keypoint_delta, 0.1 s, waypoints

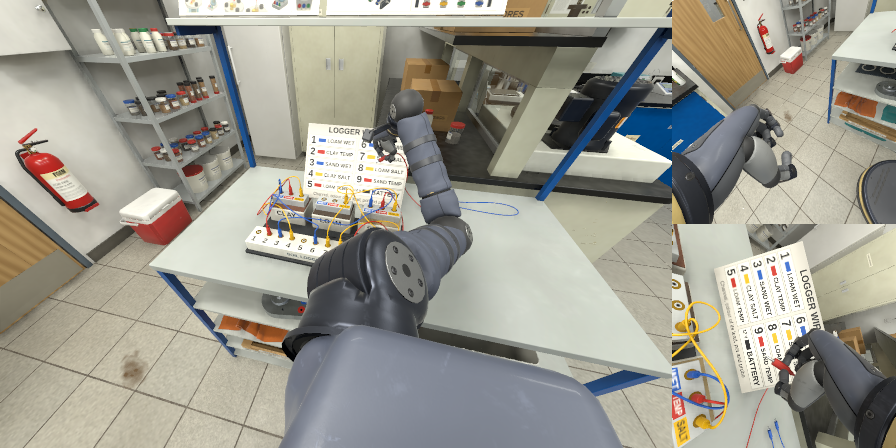R 163 333 682, 30 94 16, -44 -1 90, 0, tips 17 36 105, 19 56 107, 7 45 63, -11 43 56, -22 42 51. L -507 329 -266, 24 94 25, 72 0 -70, 14, tips 17 -27 107, 17 -68 108, 6 -43 74, -10 -41 66, -21 -39 60. Base. Head -76 42. Camera 573, 0 67 74, 100 0 0

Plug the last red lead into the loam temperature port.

R501501500499500500499500500t503517490i503484490m500500500r500500500l500500500 L502500500498500501498499501t500500500m500500500l501500500 B565500501 E501500
